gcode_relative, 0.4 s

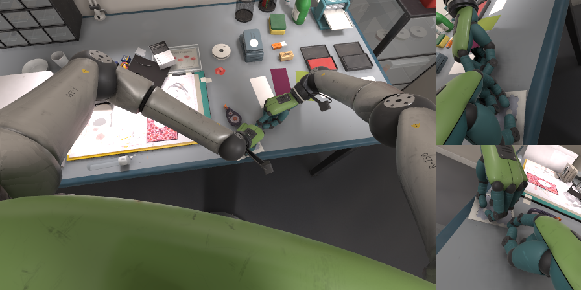R 508 -79 -14, -34 6 -94, -31 93 17, 0, tips 32 78 94, 29 109 121, 6 40 64, -10 38 59, -22 37 55. L 419 -29 -11, 3 -1 -100, -90 42 -4, 4, tips 17 -33 106, 18 -60 108, 6 -44 74, -10 -40 66, -22 -39 59. Camera 107 14 681, 39 9 -92, 23 -97 0

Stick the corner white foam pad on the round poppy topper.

T2 G91 G1 X0.0 Y0.0 Z0.0 A0.0 B0.0 C0.0 S0.4
T2 M100 (thumb) 0.0 3.0 0.2
T2 M100 (index) 0.0 0.4 0.1
